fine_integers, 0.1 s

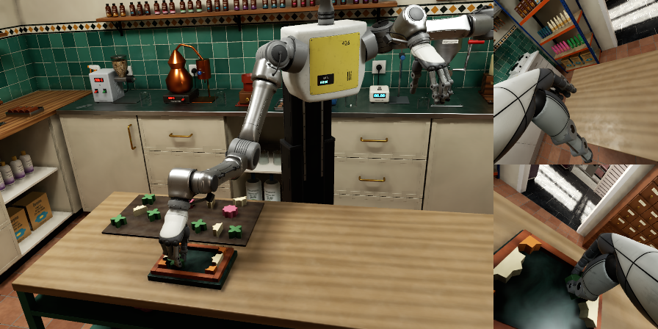R 530 -746 883, 0 1 -100, 79 -62 0, 2, tips 17 38 134, 17 65 135, 7 48 68, -11 47 60. L 565 46 1263, 0 0 -100, -100 0 0, 104, tips 9 10 133, 25 -112 135, 6 -113 135, -11 -113 131. Base. Camera 1588 -875 1631, -87 29 -40, 34 94 -7
52981,-74642,88307,-28201,-13693,-39,208,1655,3829,13387,1689,6472,13474,722,4842,6811,-1065,4712,6010,56477,4593,126258,22214,-22211,-45,10370,877,991,13309,2488,-11239,13487,649,-11261,13530,-1132,-11319,13131,0,0,0

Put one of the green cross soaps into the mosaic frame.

52814,-75052,88129,-28226,-13697,-43,0,1792,5462,12816,1959,4930,12909,715,4791,6847,-1063,4649,6031,56473,4598,126261,22214,-22211,-24,10370,877,991,13309,2488,-11239,13487,649,-11261,13530,-1132,-11319,13131,1,2,-1
